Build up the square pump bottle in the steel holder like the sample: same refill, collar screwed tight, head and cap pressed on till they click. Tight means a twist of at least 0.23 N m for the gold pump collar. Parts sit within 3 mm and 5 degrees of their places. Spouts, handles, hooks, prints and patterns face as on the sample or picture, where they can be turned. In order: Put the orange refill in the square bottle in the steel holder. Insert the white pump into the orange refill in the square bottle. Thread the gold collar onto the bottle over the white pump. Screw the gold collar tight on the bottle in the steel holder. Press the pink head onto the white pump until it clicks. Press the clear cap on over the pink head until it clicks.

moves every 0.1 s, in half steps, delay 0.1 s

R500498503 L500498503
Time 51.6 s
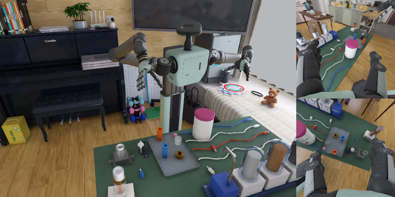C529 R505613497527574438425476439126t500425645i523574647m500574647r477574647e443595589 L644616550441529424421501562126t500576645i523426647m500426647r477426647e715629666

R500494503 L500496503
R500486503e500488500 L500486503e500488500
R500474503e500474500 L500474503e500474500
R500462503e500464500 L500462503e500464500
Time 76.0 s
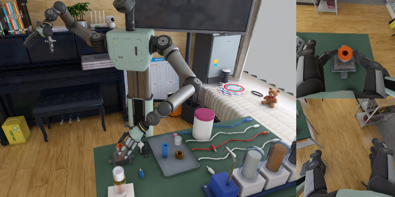C529 R334571552479574436403476504126t500425645i523574647m500574647r477574647e350554662 L463679453424562483479500598036t500527645i523420645m500473646r477420645e570623518

Lt500503500m500497500
L502504503t500508500i500493496m500493500r500493496
Lt500512500i500487492m500490500r500487492
Li500484489m500493500r500484489
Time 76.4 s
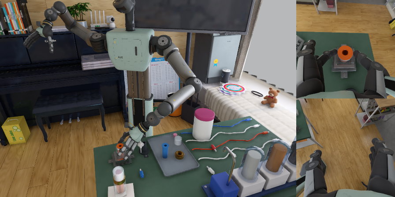C529 R334572552479574436403476504126t500425645i523574647m500574647r477574647e350554662 L463680453424563484479500598045t500531645i523417643m500469646r477417643e570623518

Lt500505500i500485489r500485489
Li500489492r500489492
L501496502i500493495r500493495
hold
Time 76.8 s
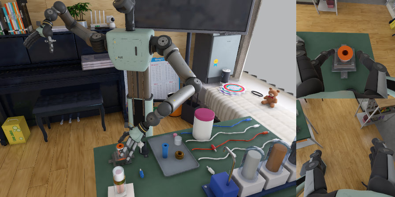C529 R334571552479574436403476504126t500425645i523574647m500574647r477574647e350554662 L463680453424563483479500598056t500538645i523399630m500464646r477399630e570623518

Li500499499r500499499
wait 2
L505486504i500498498r500498498
L513472508499498498500t500499500m500501500
L539468517500492497500t500495500m500505500
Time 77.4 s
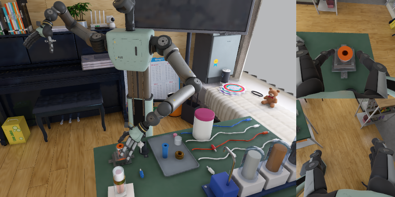C529 R334571552479574436403476504126t500425645i523574647m500574647r477574647e350554662 L463679453424563483479500598056t500538645i523400631m500464646r477400631e570623518

L565470530502486496500t500492500m500508500
L585478538501482494500t500499500i500498498m500501500r500498498e579468547
L596488543501480494500t500496500i500499499m500506500r500499499
L595498541501480494500t500499500i500498498m500501500r500498498
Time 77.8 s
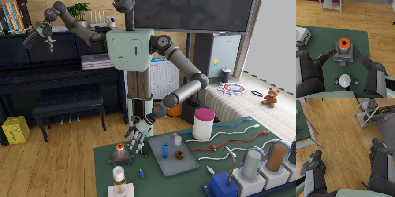C529 R334572552479574436403476504126t500425645i523574647m500574647r477574647e350554662 L475673458428565476469500595047t500533645i523400631m500469646r477400631e583618526

L582504538502482496500t500496500m500504500
L558506528502488496500t500496500m500504500
L535504515500492497500t500495500
L516502506t500498500
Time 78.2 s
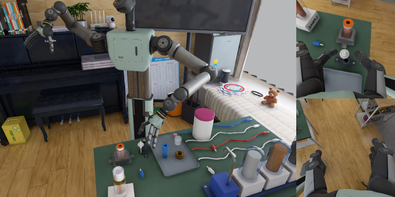C529 R334571552479574436403476504126t500425645i523574647m500574647r477574647e350554662 L493674466434568468457500590042t500531645i523400632m500472646r477400632e596610537

L505500504t500494499i500499499m500509498r500499499
Lt500498500i500497497m500500501r500497497
Lt500496499i500498498m500504499r500498498
Lt500501500i500496496m500496501r500496496
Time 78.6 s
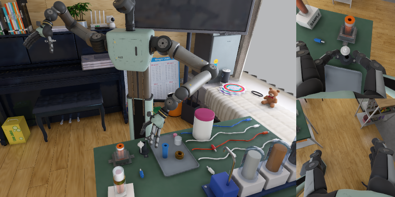C529 R334571551479574436403476504126t500425645i523574647m500574647r477574647e350554662 L495674467435569467455501589032t500527644i523401632m500477646r477401632e598609538

Lt500501501i500497497r500497497
Li500497498r500497498
hold
Li500496496r500496496
hold
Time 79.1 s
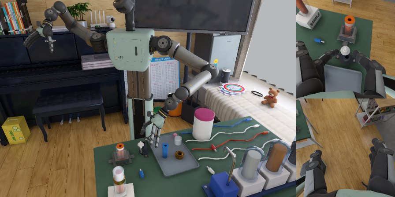C529 R334571552479574436403476504126t500425645i523574647m500574647r477574647e350554662 L495674467435569467455501590035t500528645i523400631m500475646r477400631e598609538

hold
L501500502i500499499r500499499
hold
hold
hold
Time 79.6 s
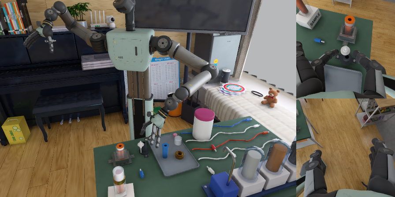C529 R334571552479574436403476504126t500425645i523574647m500574647r477574647e350554662 L495674467435569467455501590036t500528645i523398629m500474646r477398629e598609538

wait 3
L494510499
L486524498t500497499m500501500
L481536494501500502500m500502500
L482540491t500494498i500503503m500507498r500503503
L487536495t500497500i500499500m500502500r500499500
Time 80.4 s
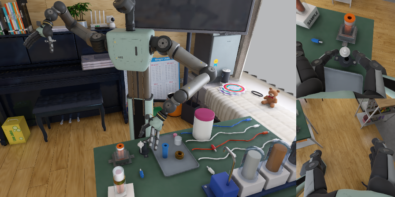C529 R334571552479574436403476504126t500425645i523574647m500574647r477574647e350554662 L492679465435568468456500590033t500526645i523398629m500475646r477398629e595613537

L494526499t500495501m500504501
L500512503t500493501i500499499m500505501r500499499
Lt500496500m500504500
Lt500501500m500505500
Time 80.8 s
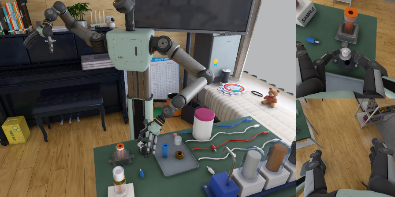C529 R334571552479574436403476504126t500425645i523574647m500574647r477574647e350554662 L490685464434568468456500590024t500521645i523399630m500480647r477399630e592617536

L501500502t500499500m500501500
Lt500495499i500499499m500506498r500499499
Lt500491497i500502501m500510496r500501501
Lt500490497i500505504m500514495r500505504
